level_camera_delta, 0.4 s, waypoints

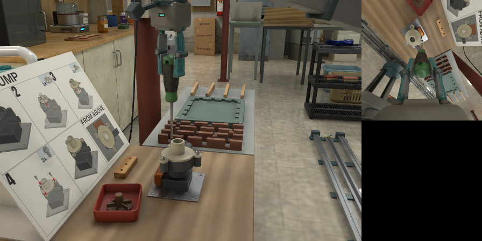R -21 147 712, 0 100 0, -75 0 66, 32. Base. Camera 407, 0 35 94, 100 0 0

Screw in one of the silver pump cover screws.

R500495500500529500468 B500500500
